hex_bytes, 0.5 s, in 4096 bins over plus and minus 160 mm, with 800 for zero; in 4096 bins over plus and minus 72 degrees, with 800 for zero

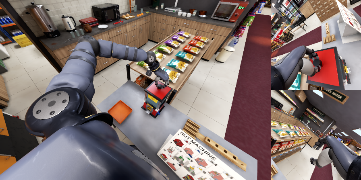R 547 261 -1, 15 82 55, 22 -57 79, 37, tips 15 20 124, 23 73 125, 6 73 126, -10 40 66, -21 39 60. L 176 490 420, -1 100 0, -96 -1 28, 23, tips 16 -28 124, 24 -65 125, 6 -66 124, -9 -41 58, -21 -41 52. Base. Head 40 52. Camera 820, 0 79 61, 100 0 0

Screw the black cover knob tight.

8008008008008008009BF8008008008008008008008008008008008008008008008027F47FD8057F3D94EAC7FF82881A8007E580D8007F180E7F97D97E2800800800800800800800800
